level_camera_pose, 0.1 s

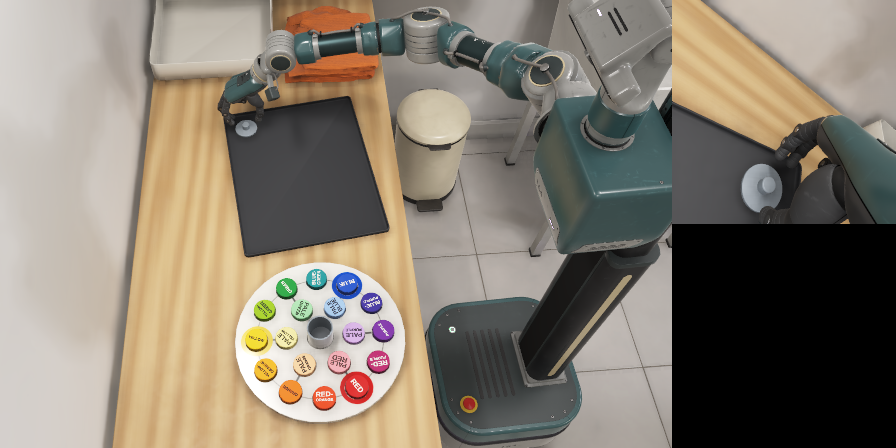R -232 1183 1065, 0 100 1, -100 0 -3, 48, tips 15 15 124, 24 78 125, 7 78 125, -10 40 66, -21 39 59. Base. Camera 1232, -1 84 54, 100 1 0
R442796516500600501400500497048t500500500i500500500m500500500r500500500l500500500 B500500500

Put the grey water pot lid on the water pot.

R442799516500600501400500497028t500511500i500489500m500489500r500500499l501500500
